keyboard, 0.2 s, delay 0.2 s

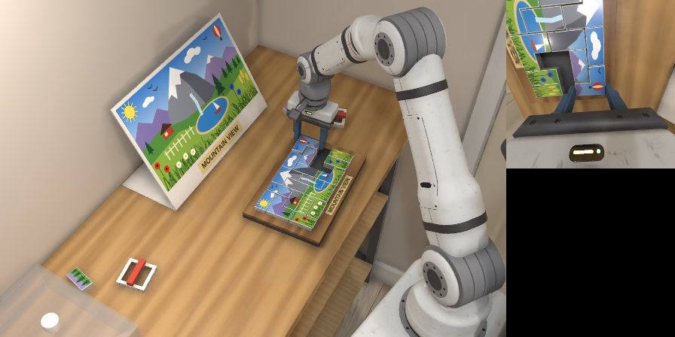R 137 1093 1130, 0 100 0, -89 0 46, 55. Base. Camera 1136, 0 73 69, 100 0 0

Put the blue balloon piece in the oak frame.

> f2 x6
